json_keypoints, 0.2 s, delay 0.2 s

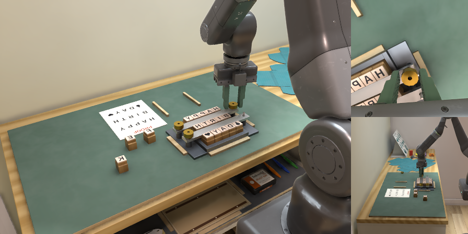R 484 -121 67, 0 0 -100, -36 -93 0, 32. Base. Camera -143 423 528, 74 -42 -52, -51 -86 -3
{"arm": {"points": [483.7, -121.3, 187.1, 492.9, -97.2, 67.1, 474.3, -145.4, 67.1]}, "base": [0.0, 0.0, 0.000]}

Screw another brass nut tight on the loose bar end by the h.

{"arm": {"points": [483.7, -120.9, 187.2, 470.8, -98.4, 67.2, 496.1, -143.4, 67.2]}}
